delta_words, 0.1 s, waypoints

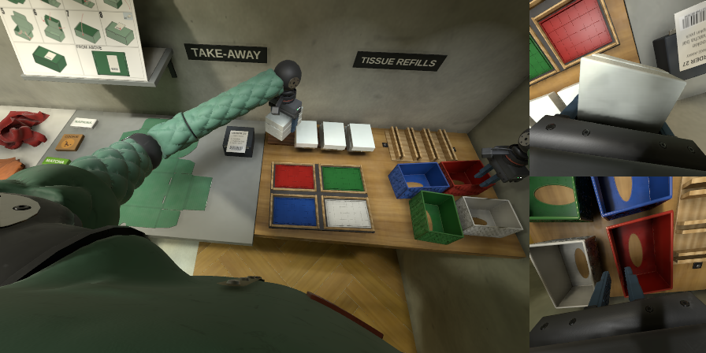R 752 704 424, 0 100 0, -4 0 100, 26. L 69 667 658, 1 100 0, -78 0 62, 81. Base. Camera 825, 0 85 53, 100 0 0

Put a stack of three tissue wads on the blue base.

R near 1 tipaway 0 L right 14 down 22 near 109 cw 21 close 1 B500500500
